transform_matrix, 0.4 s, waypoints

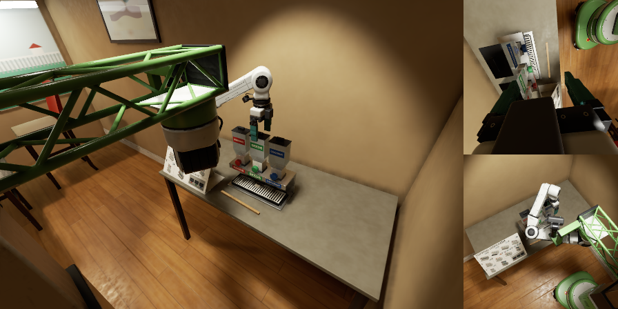R 706 25 465, 0 1 -100, -100 -1 0, 94. Base. Camera 31 -394 890, 62 55 -55, 62 -78 -8
matrix: 0.005 -1.000 0.000 0.706 -1.000 -0.005 0.009 0.025 -0.009 0.000 -1.000 0.465; gripper: 0.094
base: 0.000 0.000 0.000

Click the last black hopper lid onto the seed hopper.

done
